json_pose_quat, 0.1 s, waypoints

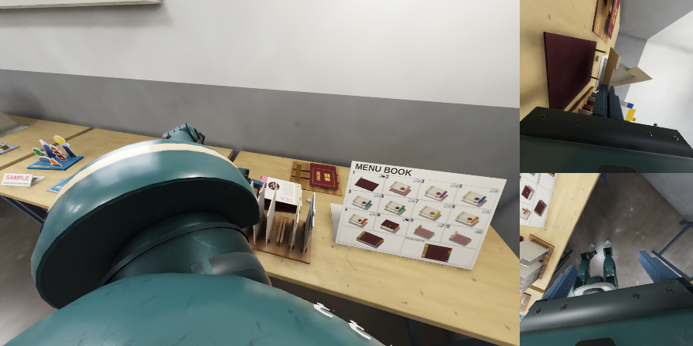R 375 -182 458, 0 0 -100, 0 -100 0, 110. L 365 523 77, 76 -63 -17, 13 -10 99, 2. Base. Head 59 40. Camera 73 73 602, 40 65 -64, 86 -52 0
{"right": {"position": [0.375, -0.182, 0.458], "rotation": [0.000, -1.000, 0.000, 0.000], "gripper": 0.110}, "left": {"position": [0.365, 0.523, 0.077], "rotation": [0.586, 0.691, 0.325, 0.271], "gripper": 0.002}, "base": [0.000, 0.000, 0.000], "head": [1.026, 0.700]}

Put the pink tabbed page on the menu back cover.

{"right": {"position": [0.375, -0.182, 0.457]}, "left": {"position": [0.366, 0.524, 0.068], "rotation": [0.584, 0.694, 0.323, 0.271], "gripper": 0.000}, "head": [1.008, 0.697]}
